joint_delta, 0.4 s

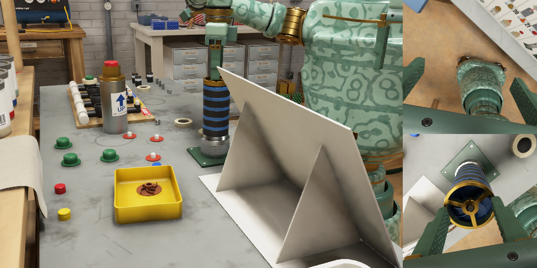R joints 125 45 -97 101 -113 118 -106, 508 -223 229, 0 0 -100, -85 -53 0, 54. L joints 133 39 -97 88 159 -129 96, 526 220 305, 0 0 -100, 0 -100 0, 110. Torso joints 234. Base. Camera 1263 372 430, -71 -61 -36, -65 76 1

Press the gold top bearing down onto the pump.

R471507499514492472520500 L499497500495500499498500 B500500500
